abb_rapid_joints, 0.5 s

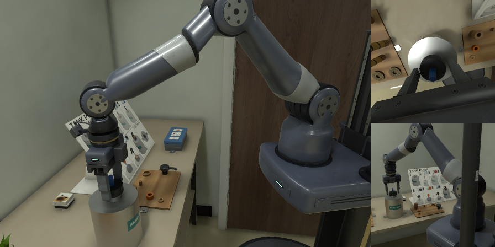R joints -9 55 59 0 66 -156, 627 94 173, 0 0 -100, -24 -97 1, 64. Torso joints 525. Base. Camera 507 616 532, -12 -92 -37, -99 14 -2
MoveAbsJ [-9.5,54.9,59.5,-0.2,65.8,-156.4], vmax, fine, tool0;
g_MoveTo 64.1;
Set_torso [524.7];
Set_base [0.0,0.0,0.0];

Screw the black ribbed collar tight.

MoveAbsJ [-9.5,54.9,59.6,-0.1,65.6,-153.0], vmax, fine, tool0;
g_MoveTo 42.1;
Set_base [-0.2,-0.1,0.0];
